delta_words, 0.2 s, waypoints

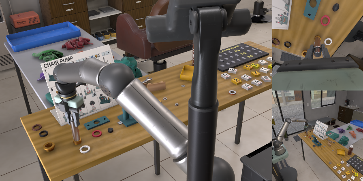R -301 753 1054, 0 100 0, 87 -1 -49, 27. Base. Camera 861, -3 51 86, 100 6 0

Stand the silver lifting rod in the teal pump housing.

R right 15 up 23 away 10 cw 1 close 26 B500500500
